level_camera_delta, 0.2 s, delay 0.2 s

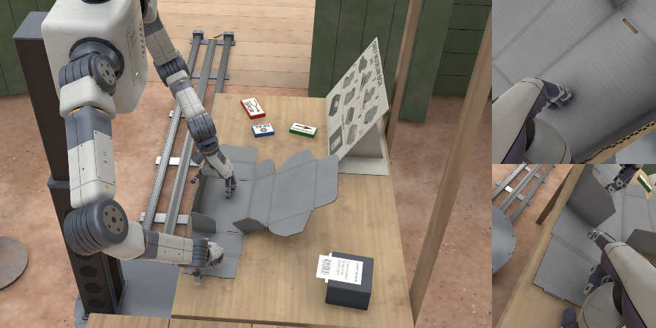R -114 1327 1065, 1 100 -2, 22 2 98, 59, tips 16 20 106, 27 143 97, 6 44 75, -10 40 66, -21 39 60. L -104 1296 1366, -38 93 5, -92 -38 13, 96, tips 15 10 123, 21 -106 124, 4 -104 125, -12 -107 122, -28 -104 102. Base. Camera 2134, 0 66 75, 100 0 0

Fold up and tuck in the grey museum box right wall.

R504512509500500500501t500499500i500500500m500500500r500500500l501500500 L499512501500501506500t500498500i500500500m503476495r500500500l500500500 B500500500
